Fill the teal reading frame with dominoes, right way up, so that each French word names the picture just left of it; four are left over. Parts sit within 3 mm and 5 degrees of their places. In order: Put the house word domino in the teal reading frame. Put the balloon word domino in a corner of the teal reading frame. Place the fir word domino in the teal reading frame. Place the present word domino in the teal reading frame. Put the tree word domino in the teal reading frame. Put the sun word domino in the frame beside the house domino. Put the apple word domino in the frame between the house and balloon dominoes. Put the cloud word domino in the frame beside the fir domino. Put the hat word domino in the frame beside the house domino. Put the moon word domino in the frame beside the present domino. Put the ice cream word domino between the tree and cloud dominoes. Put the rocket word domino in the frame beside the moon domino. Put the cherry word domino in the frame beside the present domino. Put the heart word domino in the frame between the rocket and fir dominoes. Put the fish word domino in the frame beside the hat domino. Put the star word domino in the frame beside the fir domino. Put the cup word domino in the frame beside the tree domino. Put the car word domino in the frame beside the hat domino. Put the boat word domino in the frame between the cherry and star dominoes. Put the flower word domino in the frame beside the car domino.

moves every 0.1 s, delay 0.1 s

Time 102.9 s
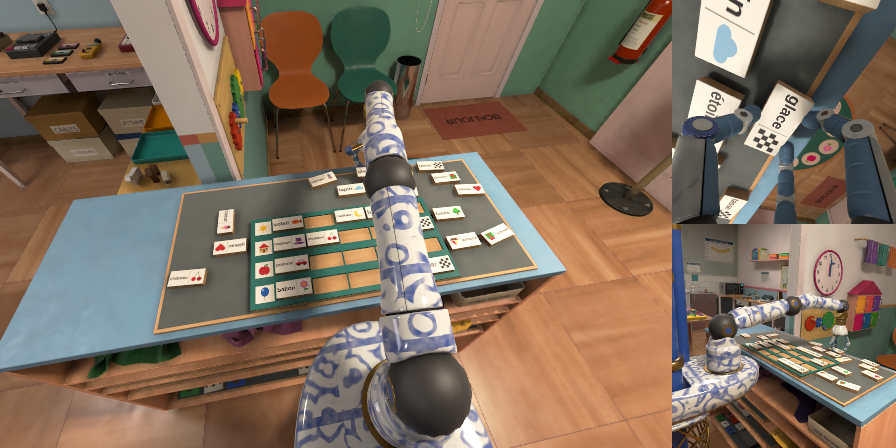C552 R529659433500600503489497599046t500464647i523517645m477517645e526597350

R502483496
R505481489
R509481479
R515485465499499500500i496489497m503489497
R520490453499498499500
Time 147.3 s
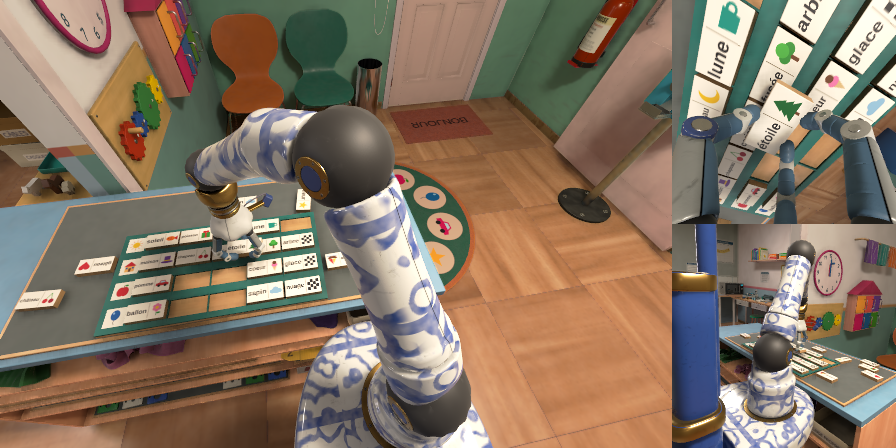C552 R443650338499600500516501401043t500463647i521516644m480516644e502546303

R487506443
R489507452499499499500
R492507466
R495506481499499500500
R499503492i502491499m499489498
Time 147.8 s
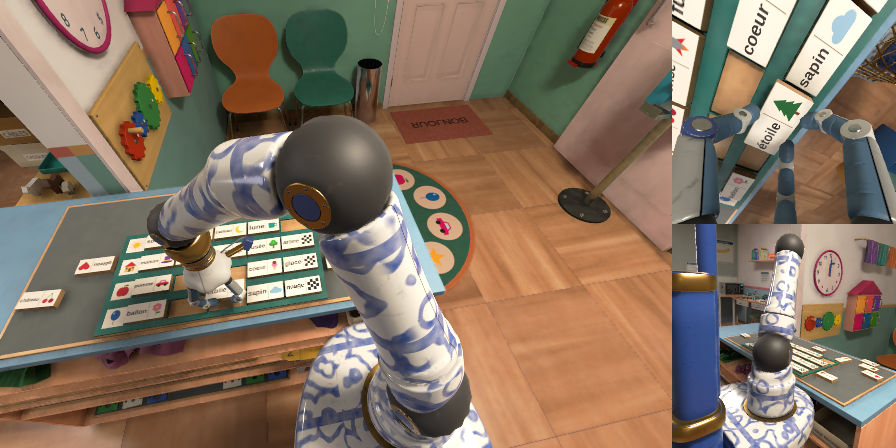C552 R438654319500600500517500402043t500463647i521516644m480516644e500544295

R500501497
hold
hold
hold
R500503500501500501500
R500506500
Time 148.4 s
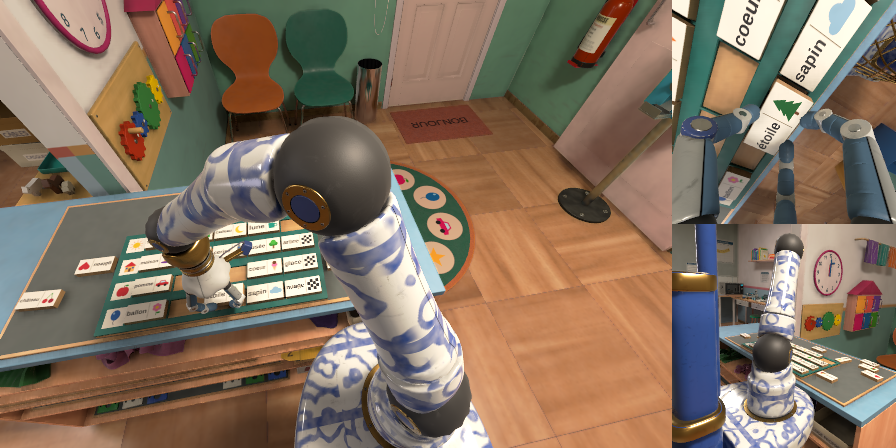C552 R438654318499600500518501402044t500463647i521515644m480515644e500544295

R500508500
R500509500
R500508500
R500506500501500501500
R500503500
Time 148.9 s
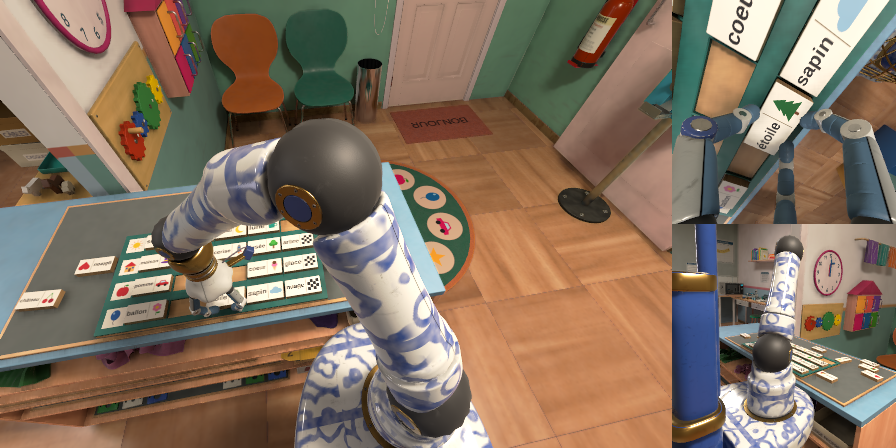C552 R438659318499600501518501402044t500463647i521515644m480515644e498545296

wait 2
Rt500508499i500497500m500496500
R500499500t500499500i499500500m501500500
Ri501500500m499500500
Rt500499500i502500500m498500500
Rt500499500i503501500m497501500
Rt500498500i504501500m497501500
R500497500t500495499i511504501m488504501
R500494500t500497500i511503502m489503502
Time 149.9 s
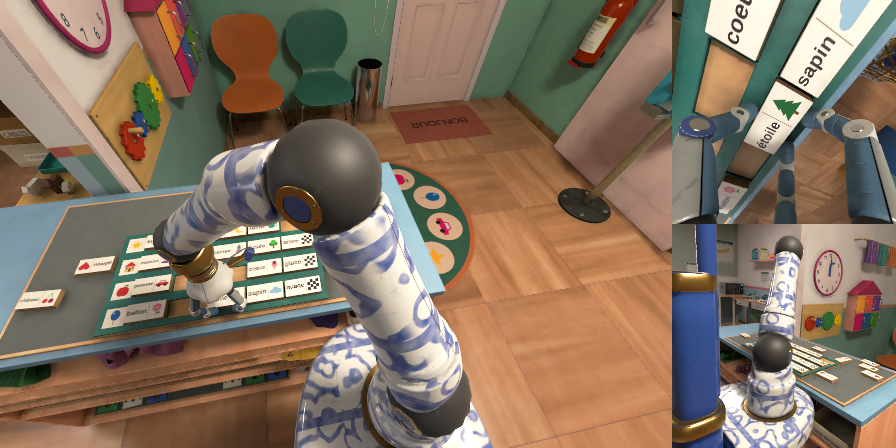C552 R438659318498600502518502402051t500459647i524517645m477517644e499544296

R501490500t500499500m491503502
R501487502500501500500t500503500m495501501
R504485507500506500500i502501500
R508486514500512500500
R514489525499521500500i501500500
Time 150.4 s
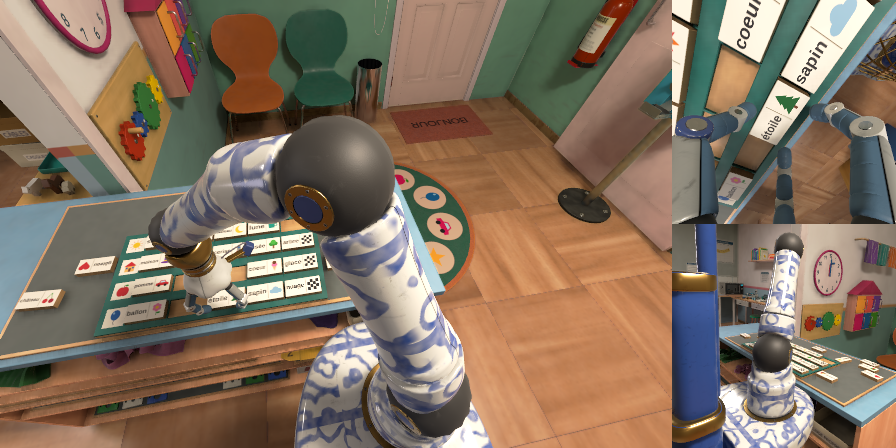C552 R439653320498600502512502401065t500459647i534520646m466520646e502542294

R518492534499529500500m499500500
R521496540499534500500
R523498542500536500500
R524500543500537500500e501502508
R524500543500537500500e499504509
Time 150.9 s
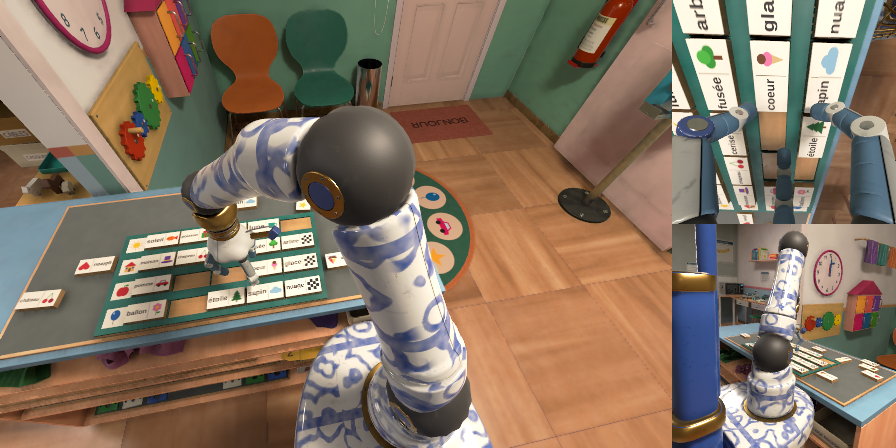C552 R450650339499600501456501410066t500459647i535520646m465520646e505543298

R523500543500536500500e499506512
R523500543500536500500e499507514
R524500543500537500500e498508515
R524500543500537500500
R524500543500536500500
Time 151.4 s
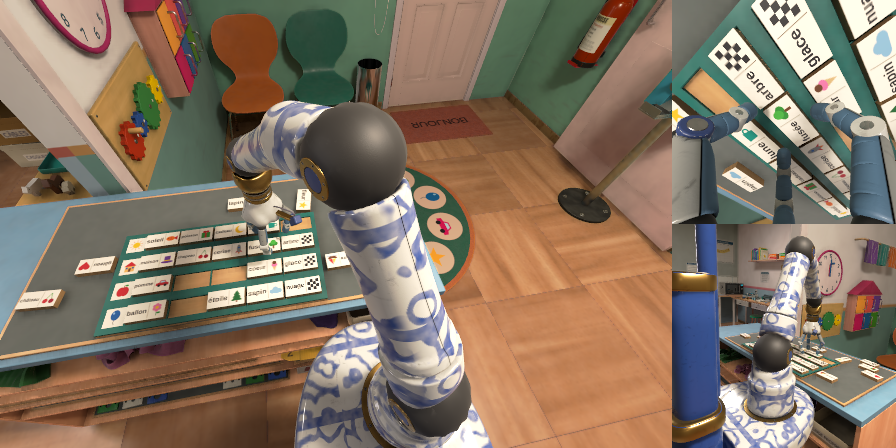C552 R462650362499600501409500458066t500459647i535520646m465520646e504547306

R523500543500536501500
R523500543500537501500
R524500543500537500500
R524500543500536500500
R523500543500536500500
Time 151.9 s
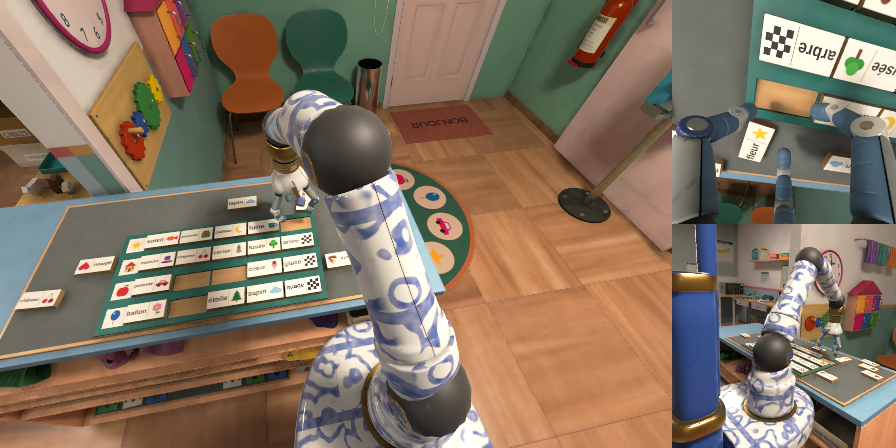C552 R475650385499600501403499525066t500459647i535520646m465520646e503554317

R523500543500537500500
R523500542500537500500
R524500543500536500500
R524501543500536501500
R524505543500536500500
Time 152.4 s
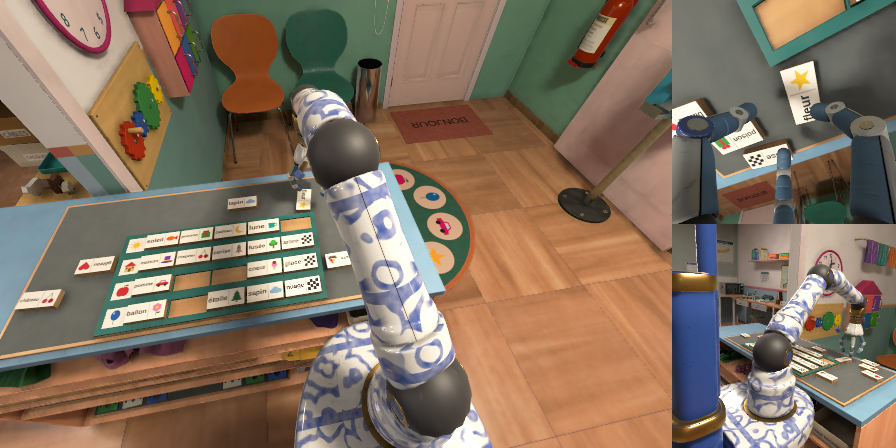C552 R488650408500600500440500580066t500459647i535520646m465520646e504569332

R523507542501535500500
R519509536501531500500
R516510529501525500500
R510508518501515500500
R505506509501508501500
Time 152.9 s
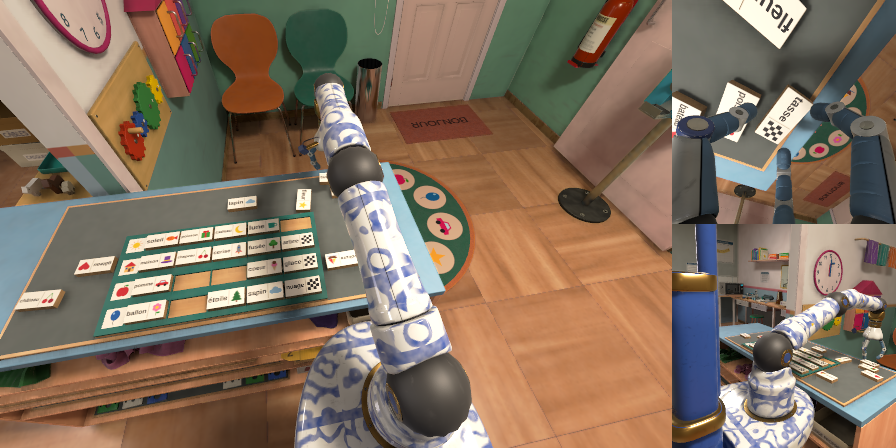C552 R498654426500600500491500600066t500459647i535520646m465520646e511592346

R502502504
hold
hold
hold
hold
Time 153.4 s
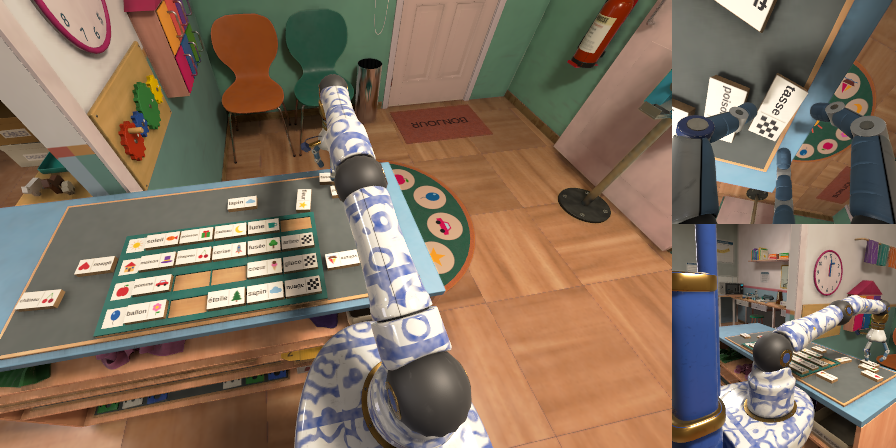C552 R499655428499600501496499600066t500459647i535520646m465520646e512594347

hold
R499503500
R499507500499500500500
R499510500
R500511500
R500509499500499500500
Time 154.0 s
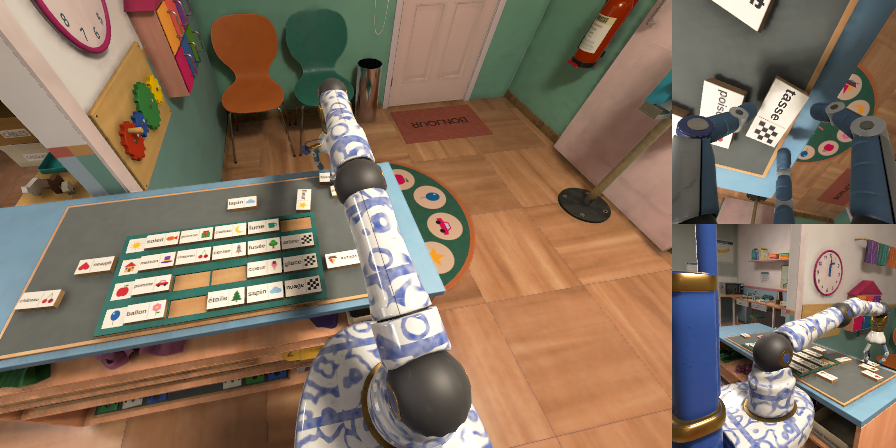C552 R498659428500600500496500600066t500459647i535520646m465520646e512597347

R500507499
R500504500
hold
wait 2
Rt500506500i495497500m505497500
Rt500511500i491495500m510495500
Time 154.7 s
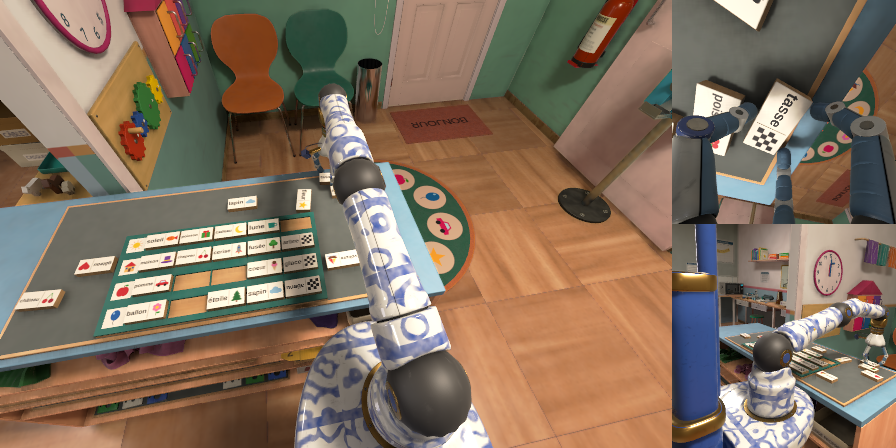C552 R498661428500600500495500600065t500459647i535520646m465520646e511596347

Rt500512500i490494500m510494500
Rt500502499i499499499m501499499
Rt500506498i496495498m504495498
Rt500510496i491492496m509492496
Rt500512496i489491496m510491496
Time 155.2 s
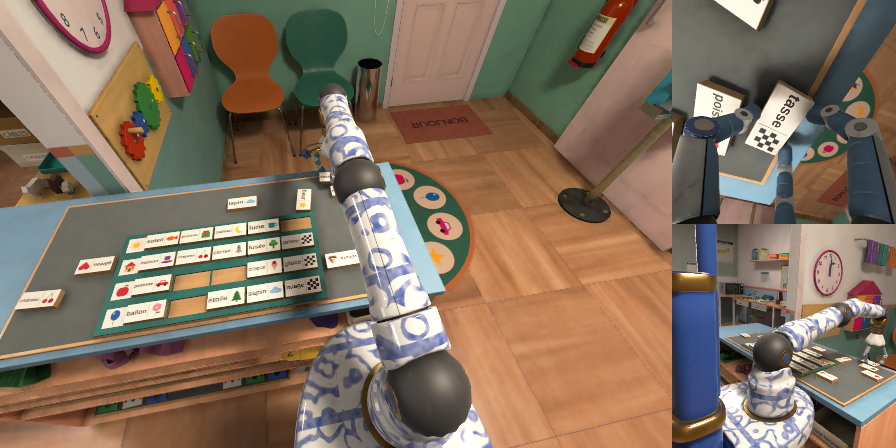C552 R498661427500600500495500600054t500464647i529518646m471518646e512596347

Rt500515496i489490496m511490496
R500497500i492490497m507491497
R500494500t500514496i494490497
R500490500i495490497m505490497
R500485499
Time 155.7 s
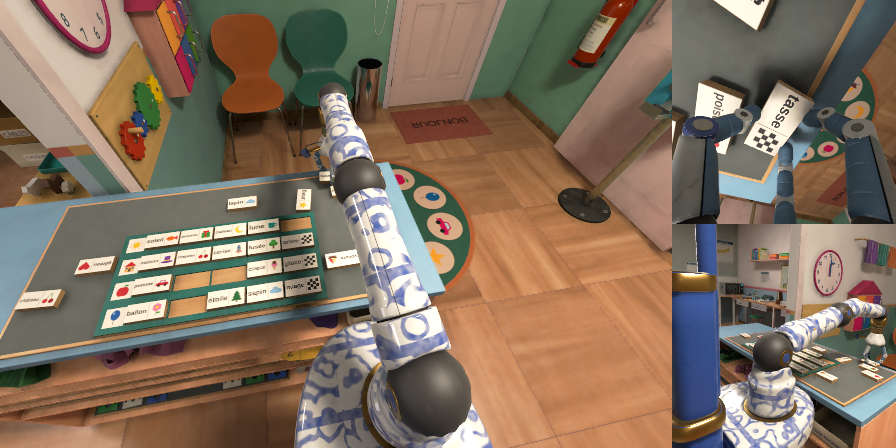C552 R498659427500600500495500600048t500464647i525517645m475517645e512596347

R497481494
R493481486500499500500i496489498
R486483475500498500500m504490498
R479487461500497500500e474446465
R473491450500496499500i491493496m509493497e473446458
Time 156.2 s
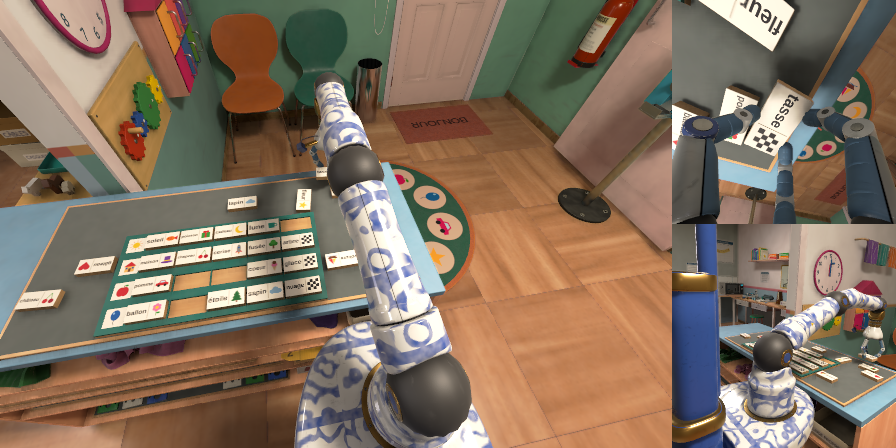C552 R494651420499600500493500600048t500464647i525516646m475516645e505577337

R471496444500496499500e478452456
R471502443499496500500e483461459
R471505443498496500500i495492497m505491497
R473507448499496499500i497491499m503491498
R477508456499497499500
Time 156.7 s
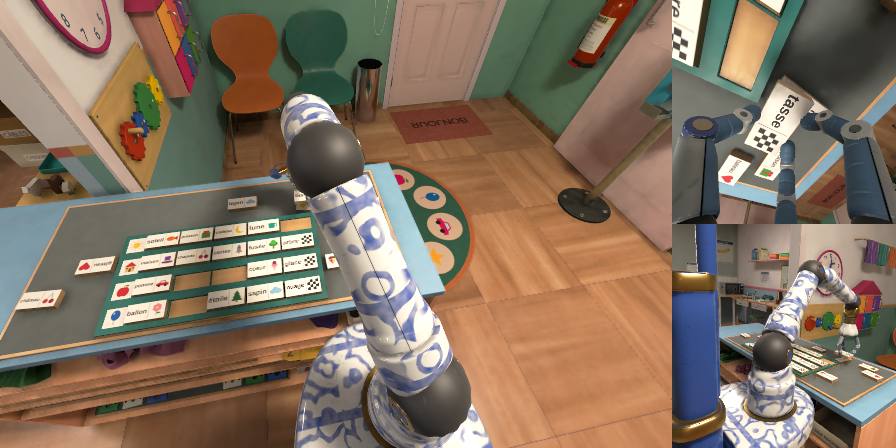C552 R479651391499600501485499599044t500464647i520517644m480517644e496557315

R484507469499498500500
R491506483i498490498m502490498
R496504492499499500500
hold
hold
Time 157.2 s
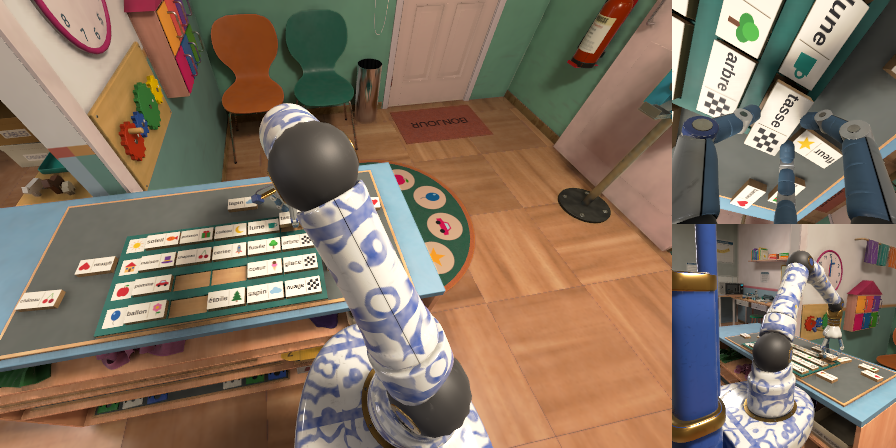C552 R472654379500600500482500598044t500464647i521516645m479516645e495554310

Ri499490497m501490498
hold
R500501500
R501504499500501501500
R501507499i500490499m500490498
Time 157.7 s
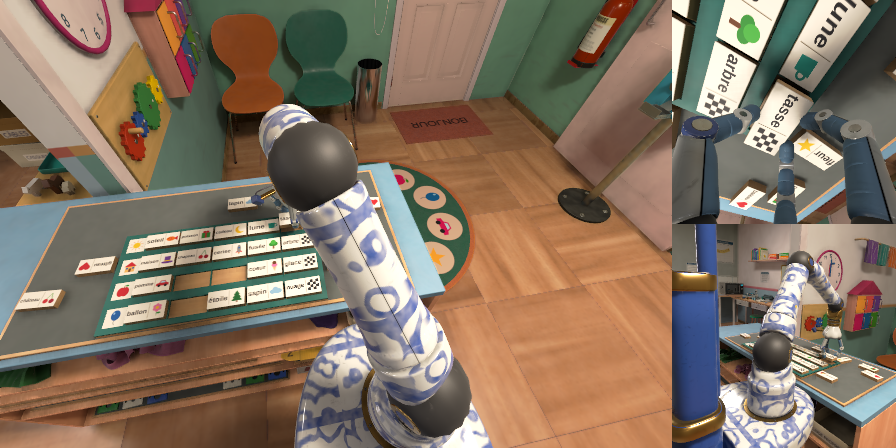C552 R472655379499600500482500598044t500463647i521516644m479516645e495554311

R501508500500500501500
R501508500
R501507500
R500505500
R500502500i501490498m499489498
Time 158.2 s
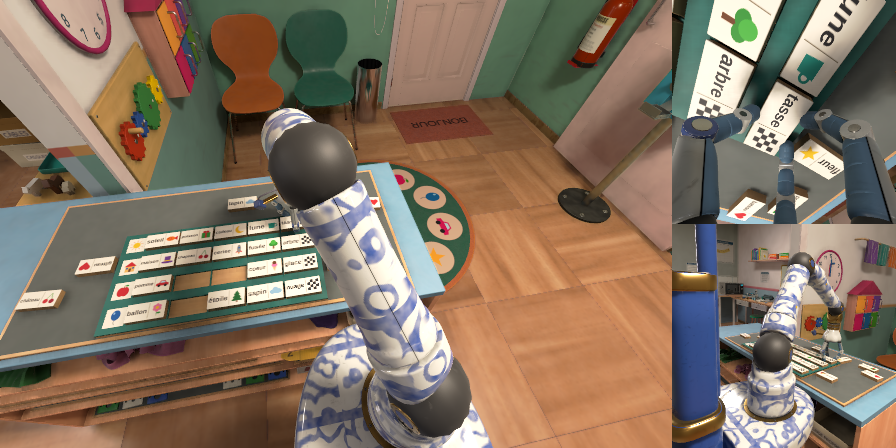C552 R473659379498600500482500598044t500463647i521516645m479516644e494556312

hold
hold
R500499500t500508499i500496500m500496500
Rt500501500i500500501m500501500
Rt500499500i501501500m499501500
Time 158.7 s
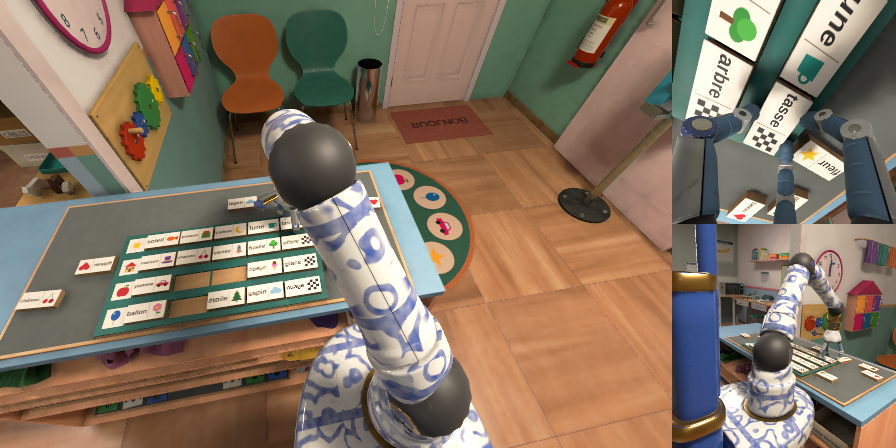C552 R473659379498600500482500598045t500462647i521516645m479516645e494555312

Ri502501500m498501500
Rt500498500i503501500m497500500
R500499500t500498499i503501500m497501500
R500497500t500495499i510503501m490503501
R500494500t500497499i510503501m490503501
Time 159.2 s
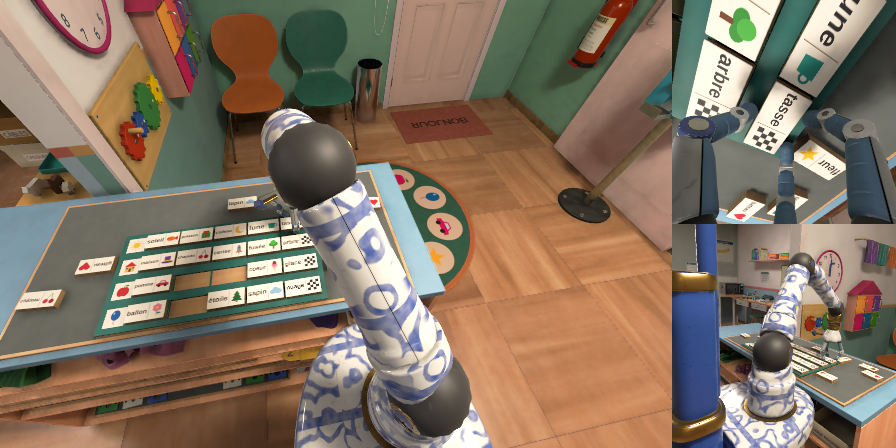C552 R473658379498600500482500598058t500457646i528519645m472519645e494555312

R501490499t500500501i509502501m491502501
R503487498t500503500i505501501m495501501
R509486493
R516487485
R529489474i501500500
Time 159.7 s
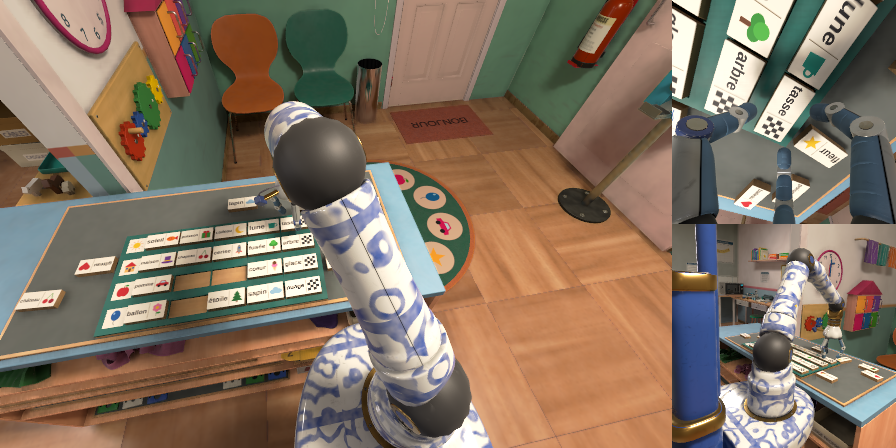C552 R476652376498600500482499598065t500459646i534520646m466520646e498550307

R539493465500500499500m499500500
R546500459
R547506458
R542509462499499499500
R534509469499499498500
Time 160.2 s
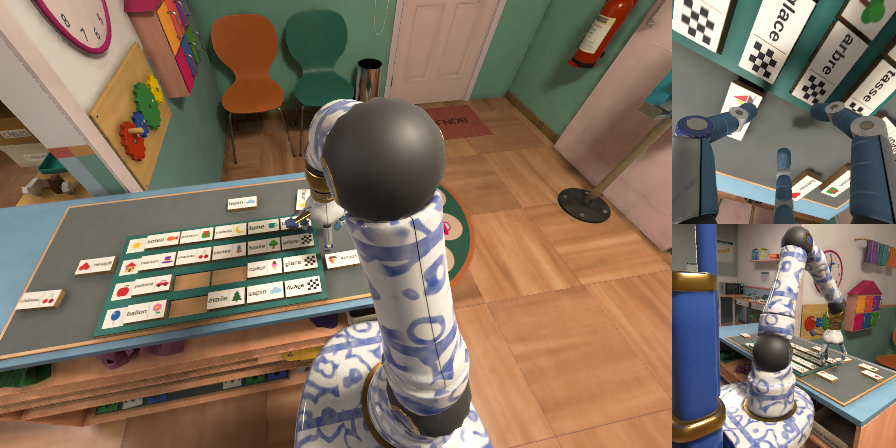C552 R498653356499600501482499598065t500459646i535520646m465520646e512539294

R522508481
R512506491
R504503497
hold
hold
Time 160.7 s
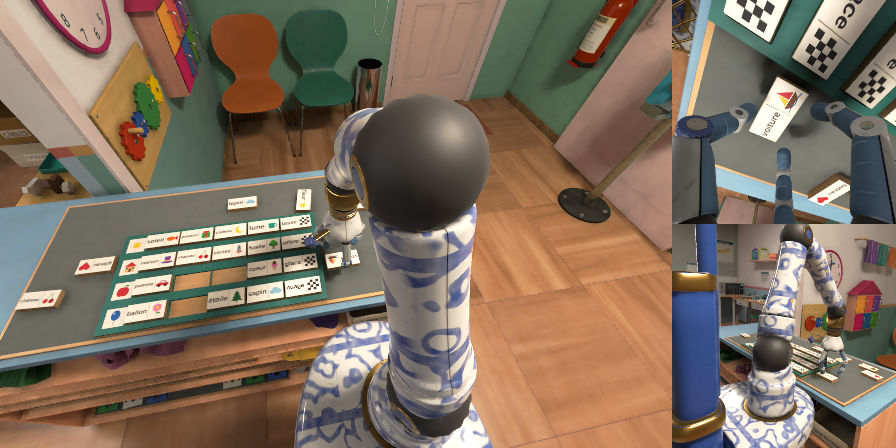C552 R505655351500600500481500598065t500459646i535520646m465520646e515537292

R500500500
R500501500
R500504500
R500507500
R500510500500499500500
R500510500
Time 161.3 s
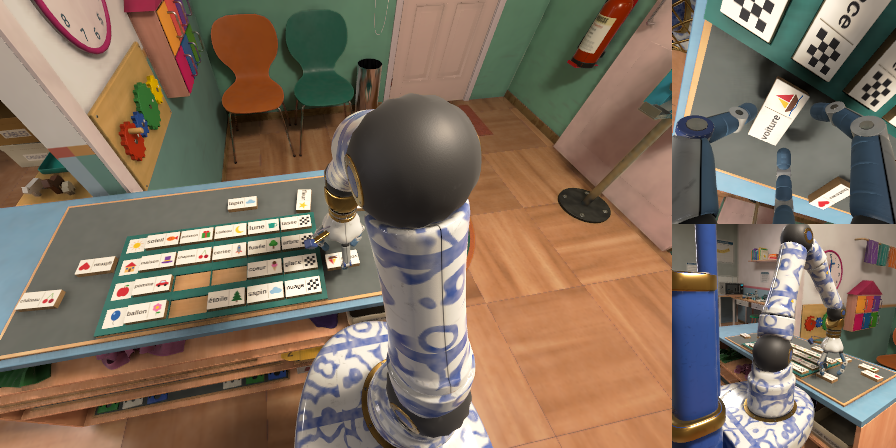C552 R505658351500600500481500598065t500459646i535520646m465520646e514538293

R500509500
R500507500
R500504500
hold
hold
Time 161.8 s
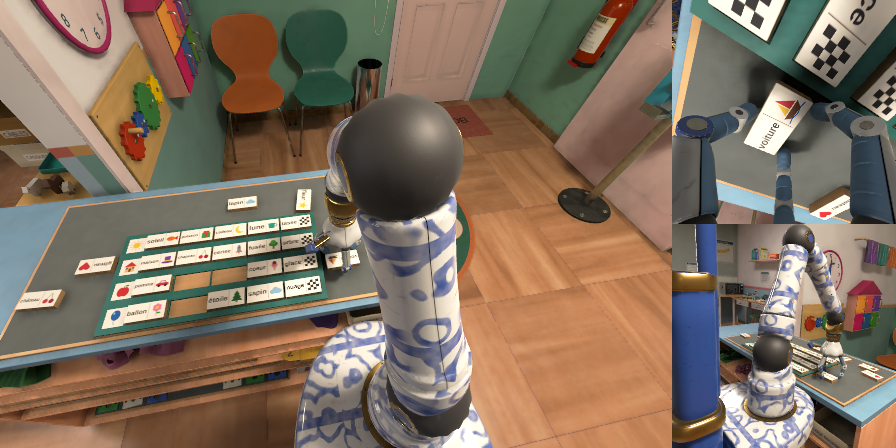C552 R505661351500600500480500598065t500459646i535520646m465520646e513539295

Rt500502500i498499500m502499500
Rt500508500i493496500m507496500
Rt500512500i490494500m510494500
Rt500508500i490494500m510494500
Rt500502499i498498499m502498499
Rt500507497i495495497m505495497
Rt500512496i491491495m509492495
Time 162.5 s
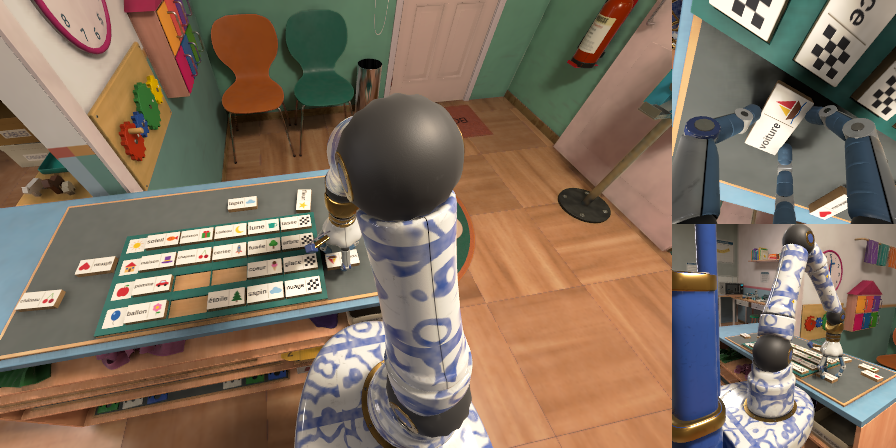C552 R505661351500600500480500598054t500463647i528518647m472518647e513539295

hold
Rt500514496i491491497m509491497
Ri493491497m506491498
R500499500m505490498
R500496500
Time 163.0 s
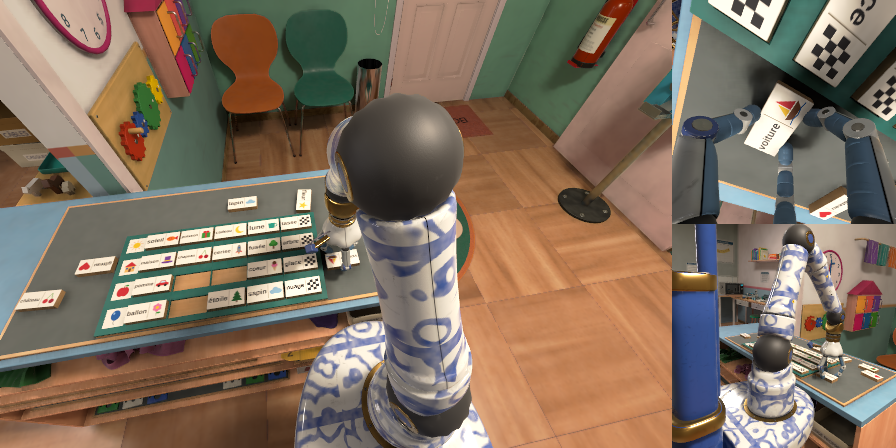C552 R505661351500600500480500598049t500464647i525517645m475517645e513539295

R500492500t500513497i491492497m509492497
R500487500
R499484500500499500500
R494482499500493500500
R487482497500487500500t500514496i497492498m503492498
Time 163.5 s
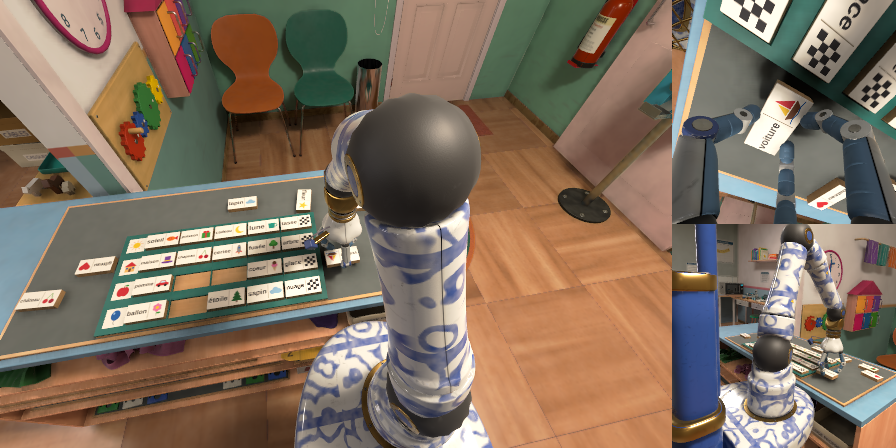C552 R504655351500600500479500598044t500463647i520516645m480516645e516537291

R477485494500478500500
R469490493500470500500
R465494493500465500500
R462498491499463500500i498491498m501491498
R461500491500462500500
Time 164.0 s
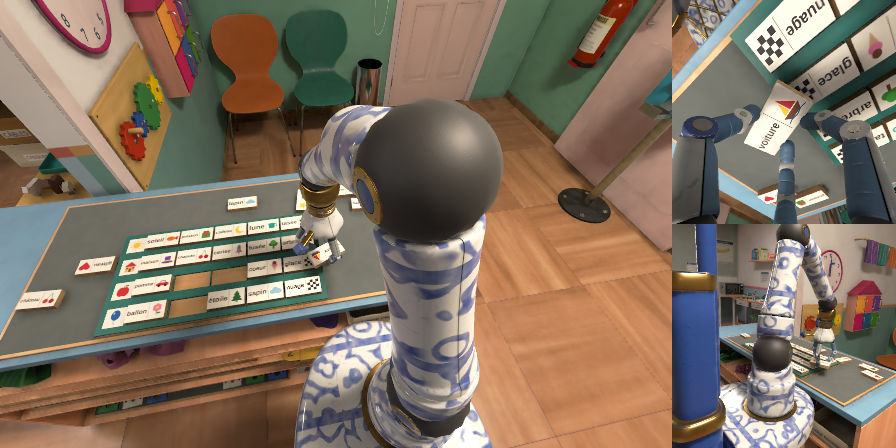C552 R490650347500600500434500576044t500463647i520516645m480516645e514537289

R461500491500462501500i495493497m505493497e486505501
R462500491500462501500
R462500491500462501500
R462500492500462500500
R461500492500462500500
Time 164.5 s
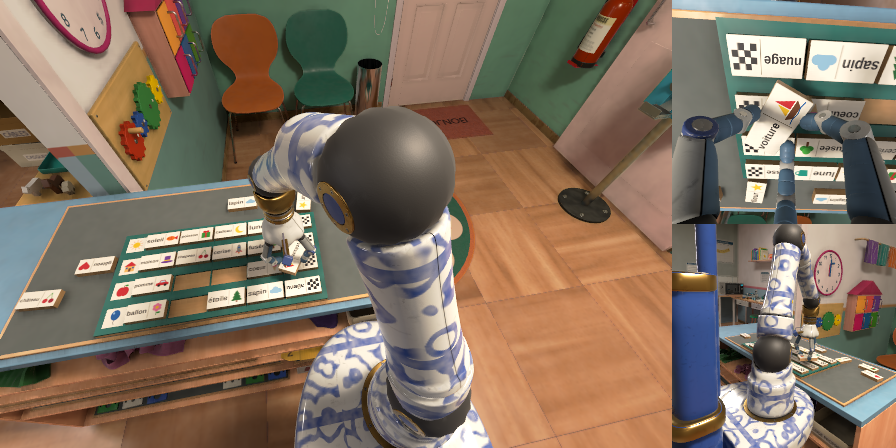C552 R469649343500600500401500515043t500463647i520516644m480516644e507539290

R461500491500462501500
R462500491500462501500
R462500491500462501500
R461500491500462501500
R461499491500462501500
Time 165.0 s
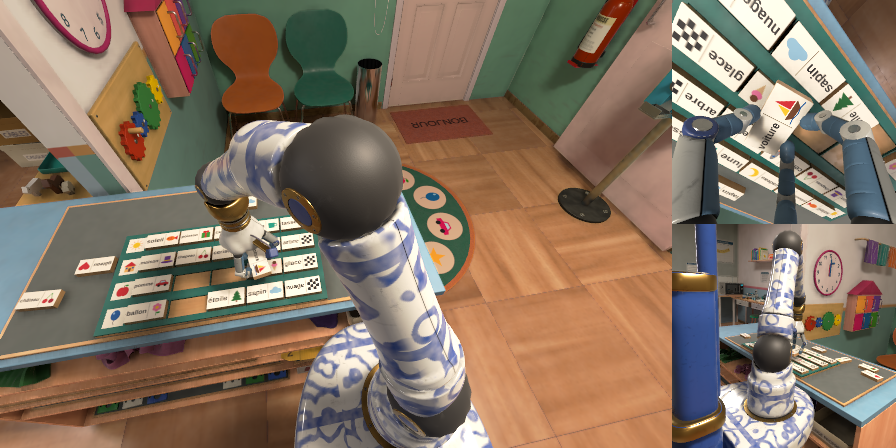C552 R446650338500600500419500441043t500463647i520516644m480516644e499544294

R462499492500462501500
R462500492500462501500
R462502491500462501500
R462504491501462501500e479516507
R463505492501463501500e478517506
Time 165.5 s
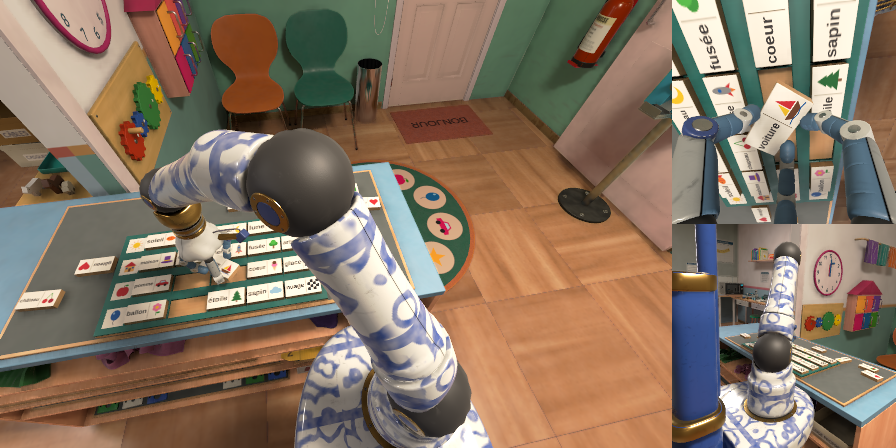C552 R427650334500600500470500404043t500463647i520516644m480516644e490551299

R468507493500468501500
R474508494500475501500i496492498m504492498
R484506496500484501500
R492504498500492500500
hold
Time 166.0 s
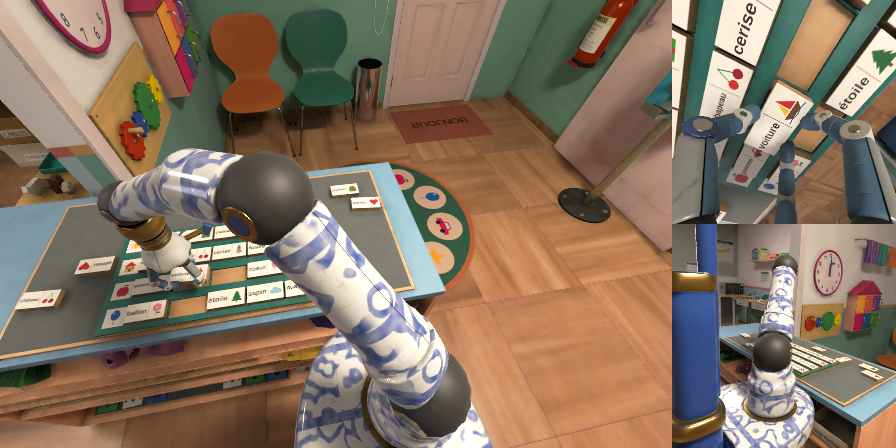C552 R414654331500600500516500401043t500463647i520516644m479516644e482558302

hold
hold
R500503500501500501500
R500506500
R501508500
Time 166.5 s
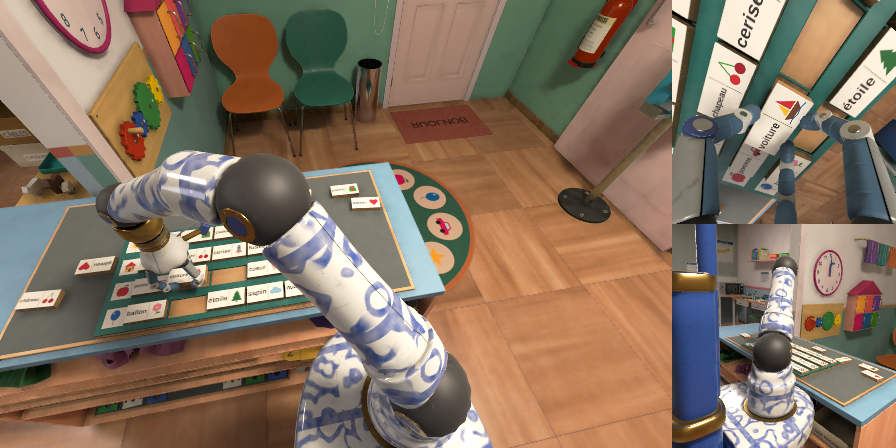C552 R413655331500600500518501402043t500463647i520516645m479516645e482558302

R501508500
R500508500
R500506500
R500503500
hold
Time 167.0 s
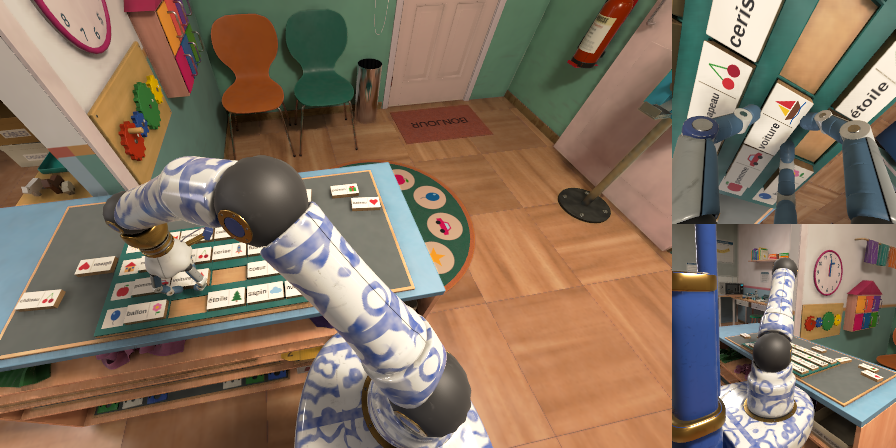C552 R413659331500600501518501402043t500463647i520516645m479516645e481560303

hold
Rt500507499i498496499m502496499
R500499500t500501500i499500500m501500500
Rt500499500i501500500m499500500
Rt500499500i502501500m498501500
Rt500498500i503501500m497501500
Rt500498500i503501500m497501500
R500497500t500494499i510503501m490503501
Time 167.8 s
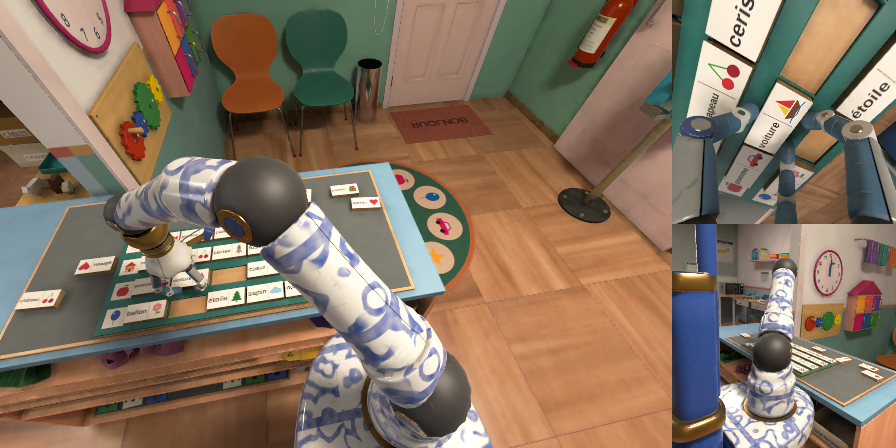C552 R413659331500600501518501402050t500460647i523518645m477518645e481560303

R500494500t500497499i511503501m490503501
R501490500t500500499i510502501m491502501
R503487502m494501501
R510486506i503500501m497500501
R519486511500501500500
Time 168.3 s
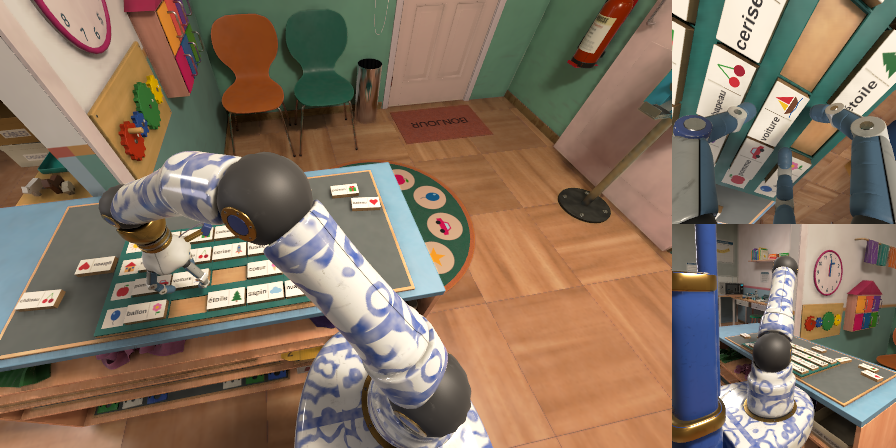C552 R415653332499600501518501402066t500458646i534521646m466521646e484557303

R533488519
R545492526500501500500t500501501
R553496531500502500500
R557498533500502499500
R558499533500502499500
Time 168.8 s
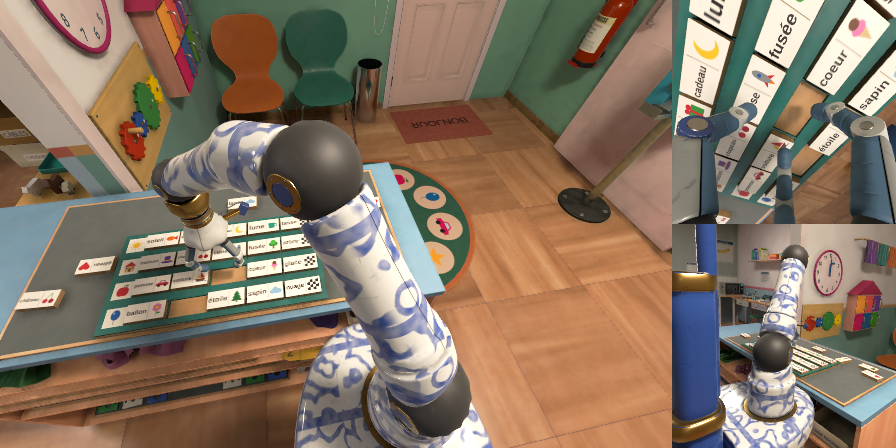C552 R439650345499600501515501401066t500459647i535521647m465521647e499549305

R557500534500502499500e525491503
R557500534500502499500e523493503
R557500533500502500500e523495505
R557499533500502500500e523496507
R557500533500502499500e521498509
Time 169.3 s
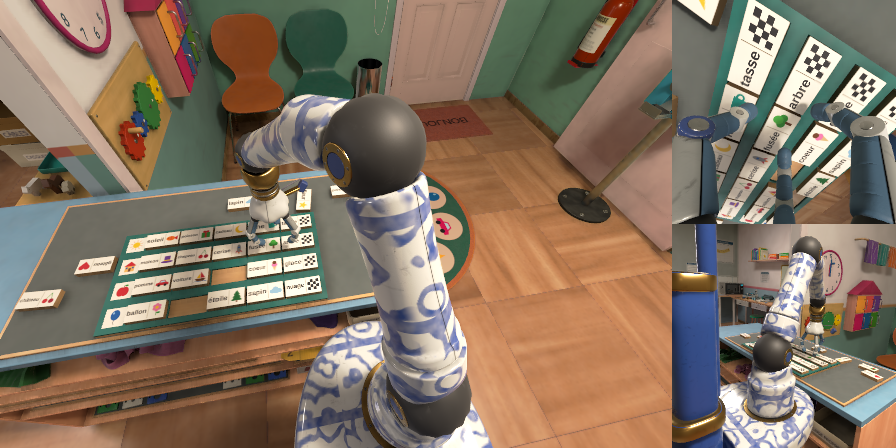C552 R469650363499600500511501401066t500459647i535521647m465521647e512545307

R557500533500502499500e520500510
R558500533500502499500e519502511
R558500533e519505513
R557502534500502500500e519507515
R556505533e521509518
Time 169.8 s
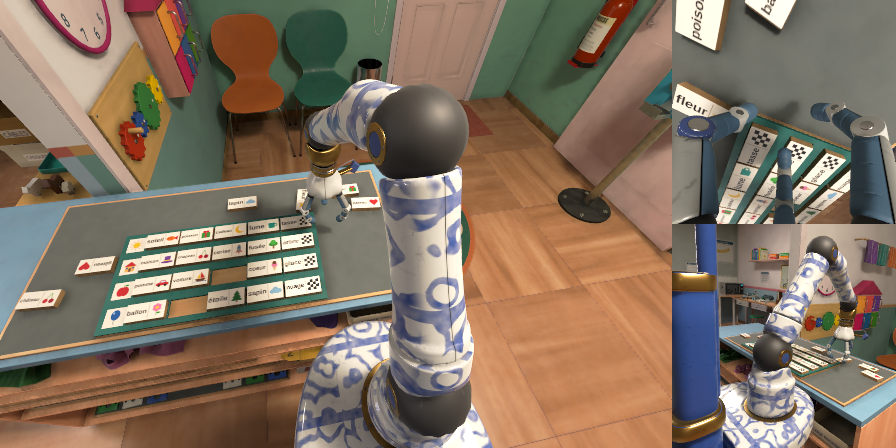C552 R500650381499600500508500400066t500459647i535521647m465521647e523547314

R555507532501502499500e529512521
R548509528501502499500e532514520
R539509522e529514517
R524508514e520510511
R512505507e511505506
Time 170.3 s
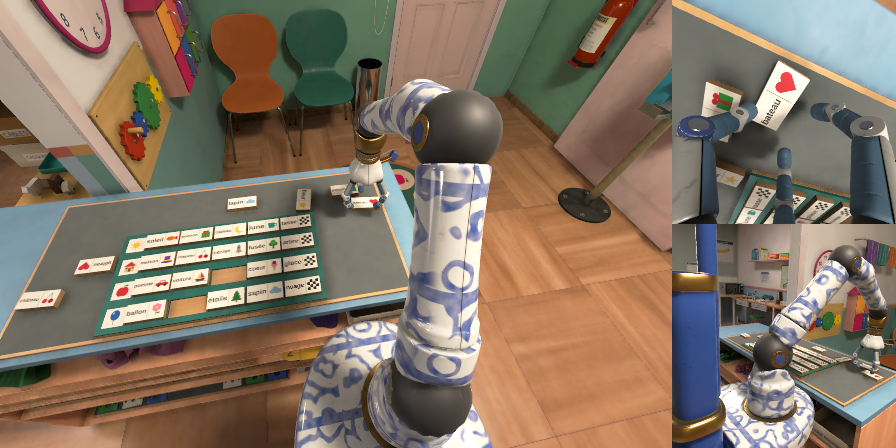C552 R523654393500600500506500400066t500459647i535521647m465521647e537553323

R504503502
R501501500500501500500
hold
hold
R500503500
